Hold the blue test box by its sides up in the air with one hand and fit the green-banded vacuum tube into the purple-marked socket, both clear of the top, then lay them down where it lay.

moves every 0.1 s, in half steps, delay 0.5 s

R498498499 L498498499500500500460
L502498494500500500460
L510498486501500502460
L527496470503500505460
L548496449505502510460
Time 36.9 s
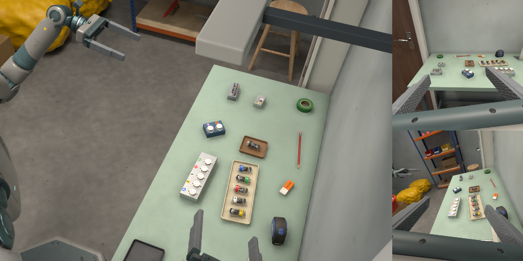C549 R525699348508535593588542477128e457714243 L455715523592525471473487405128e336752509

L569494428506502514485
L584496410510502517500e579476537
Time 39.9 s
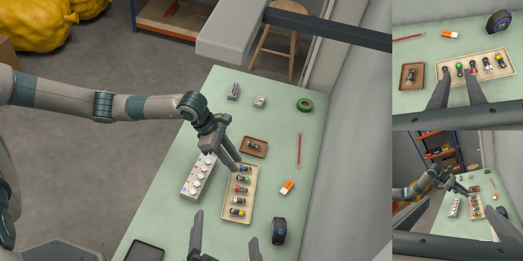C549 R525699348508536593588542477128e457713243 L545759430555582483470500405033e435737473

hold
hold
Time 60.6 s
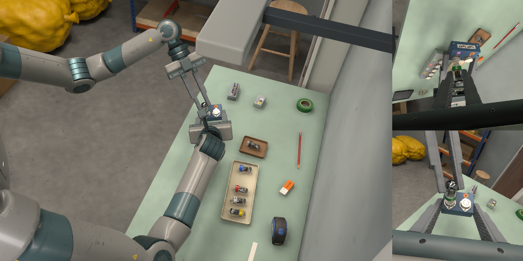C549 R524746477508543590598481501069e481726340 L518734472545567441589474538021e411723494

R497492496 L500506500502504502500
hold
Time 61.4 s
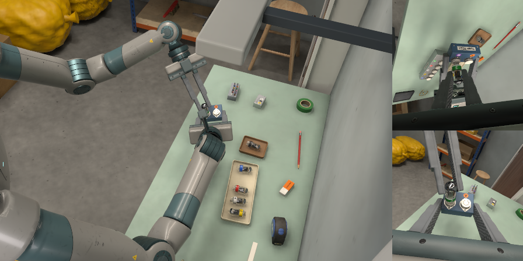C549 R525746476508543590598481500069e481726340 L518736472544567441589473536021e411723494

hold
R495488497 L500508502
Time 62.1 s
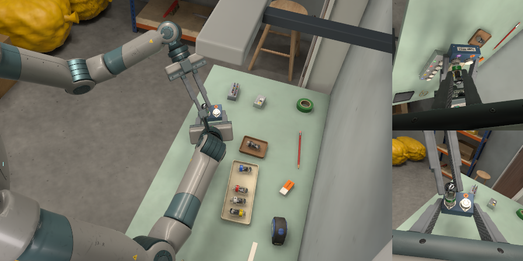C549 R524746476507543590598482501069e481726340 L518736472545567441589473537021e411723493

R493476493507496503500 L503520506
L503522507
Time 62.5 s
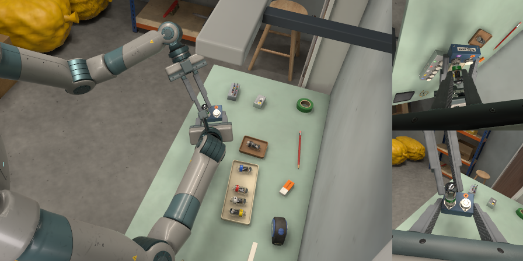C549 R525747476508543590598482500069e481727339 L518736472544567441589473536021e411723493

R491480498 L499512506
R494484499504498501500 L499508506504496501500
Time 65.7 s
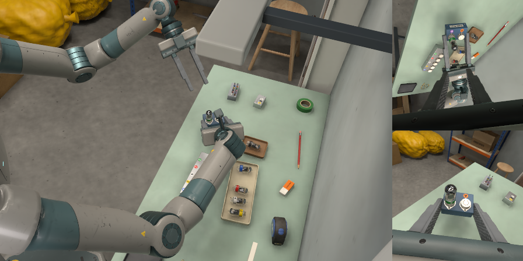C549 R527760480487555582598493520069e486718352 L512719480545567441589473537041e411717501

R497512496
hold
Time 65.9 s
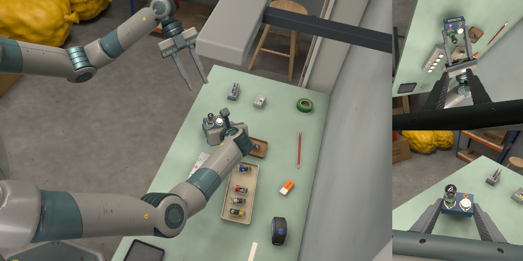C549 R528765481480560578596498527069e487712362 L512719480545567441589473537041e411717501

hold
hold
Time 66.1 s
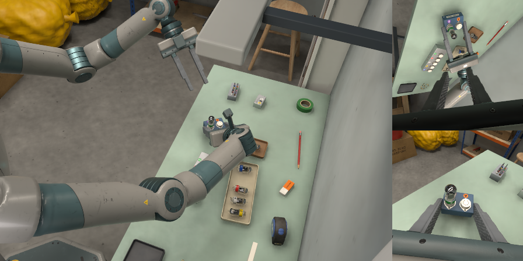C549 R529770482477562575596500530069e487708370 L512719480545567441589472537041e411717501

hold
R495498495
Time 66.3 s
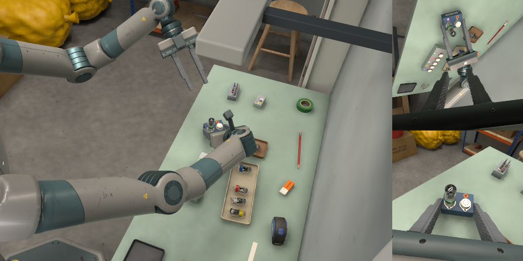C549 R529772482476563574595501530069e486706373 L512719480546567441589472537041e411717501

hold
L499498496
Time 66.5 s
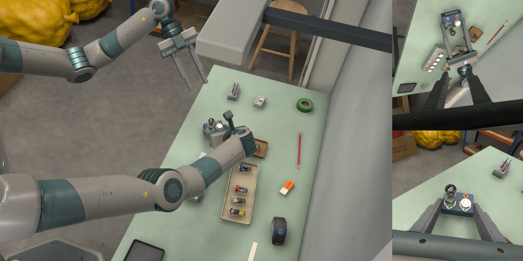C549 R529772482476563574595501530069e486705375 L512719480546567441589472537041e411717501

L501498496
hold
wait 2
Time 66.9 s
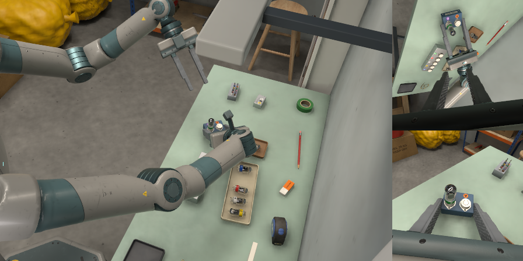C549 R529772482476563574595501530069e486705375 L512719480546567441589472537041e411717501

hold
R495498495500500500525
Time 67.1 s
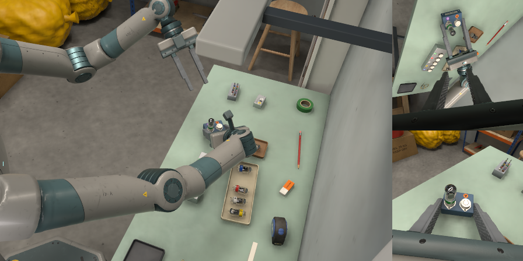C549 R529772482476563574595501530069e486705375 L512719480546567441589472537041e411717501

hold
hold
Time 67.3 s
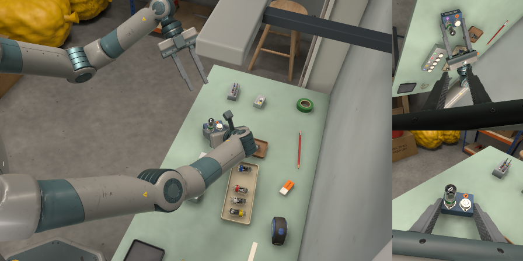C549 R529772482476563574595501530069e486706374 L513719480546567441589472537041e411717501

hold
hold
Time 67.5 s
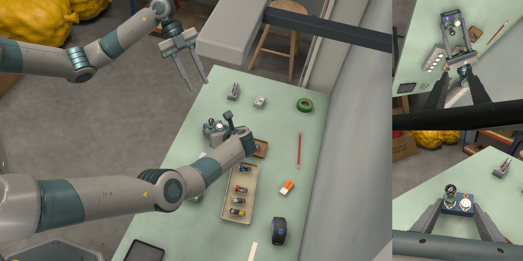C549 R529772482476563574595501530069e486706374 L513719480546567441589472537041e411717501

R497494496
R497494494
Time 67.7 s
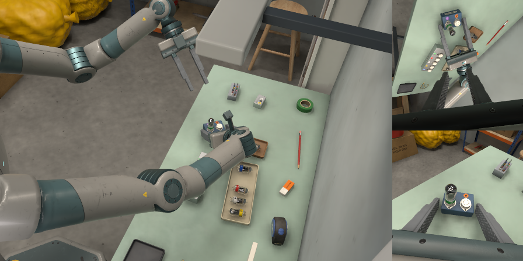C549 R529773482476563574595501530095e486706374 L513719480546567441589472537041e411717501

R497492494
R498486488
R501478482
R505462471
R509444460
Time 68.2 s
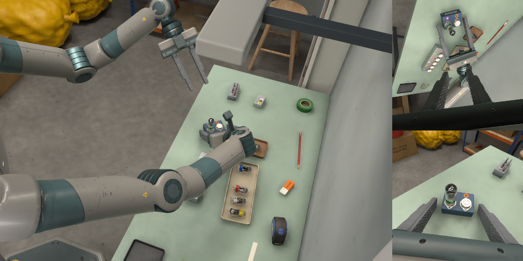C549 R529773482476563574595501530094e486706374 L513719480546567441589472537041e411717501

R513426449
R514408444
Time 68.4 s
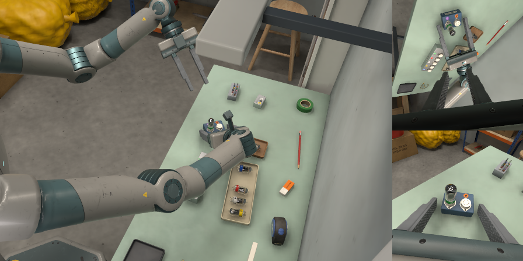C549 R529772481476563574595501530094e486706374 L513719480546567441589472537041e411717501

R513400442
R512400447e529484441
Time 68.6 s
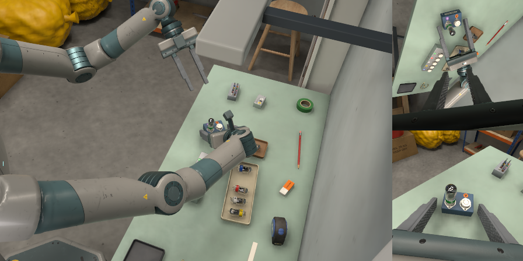C549 R529771481476563574595501530094e487706372 L513719480546567441589472537041e411717501

R512412455
R508432466
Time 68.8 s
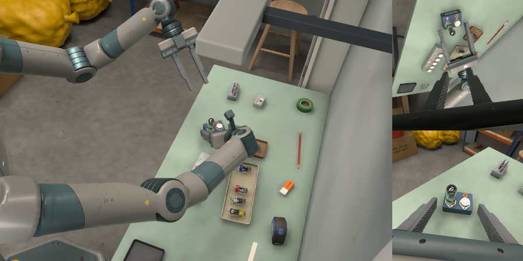C549 R530768478476563574595501530094e488708367 L513719480546567441589472537041e411717501

R504454477
hold
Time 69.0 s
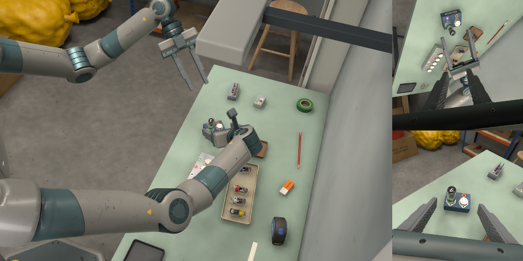C549 R531762474476563574595501530094e491708360 L513719480546567441589472537041e411717501

hold
hold
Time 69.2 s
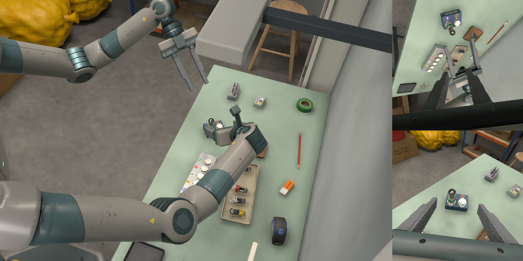C549 R533754470477563574595500530094e494707354 L513719480546567441589472537041e411717501

hold
hold
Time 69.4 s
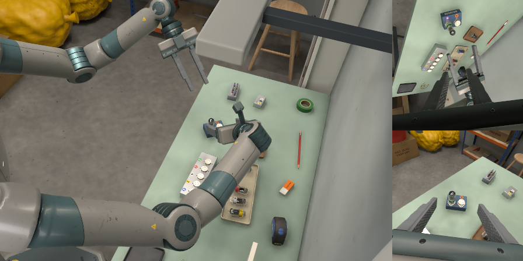C549 R534748467477563574595501530094e495706351 L513719480546567441589472537041e411717501

hold
hold
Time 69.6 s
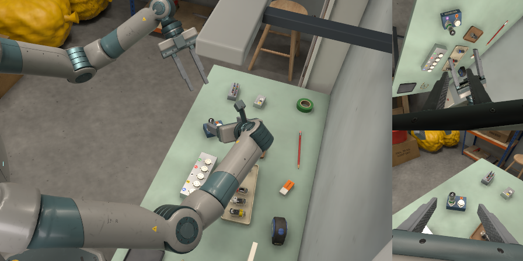C549 R534745466476563574595501530094e496705349 L513719480546567441589472537041e411717501

hold
hold
